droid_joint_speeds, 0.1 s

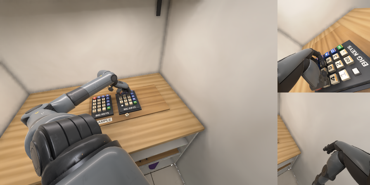R joints 95 68 -53 136 85 -98 89, 451 -53 408, 0 0 -100, 100 -1 0, 96, tips 17 -13 122, 29 106 123, 6 107 125, -18 107 121. L joints -30 60 27 103 81 -57 -27, 402 584 52, 0 1 -100, -98 22 0, 7, tips 18 -30 108, 25 -62 109, 6 -43 71, -13 -41 63. Torso joints 665. Base. Head 50 42. Camera 106 66 606, 48 57 -67, 76 -65 0

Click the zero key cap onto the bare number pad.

[0.01, -0.05, -0.03, -0.04, -0.02, -0.01, 0.00, 0.00, 0.000, 0.000, 0.000, 0.000, 0.000, 0.000, 0.000, 0.000, 0.000, 0.000, 0.000, 0.000, -0.77, -0.45, 0.01, 1.25, -1.31, 0.27, 1.17, 0.85, 0.000, 0.000, 0.000, 0.000, 0.000, 0.000, 0.000, -0.006, 0.013, 0.001, -0.006, 0.019, 0.000, 0.000, 0.000, 0.00, 0.00, 0.00]
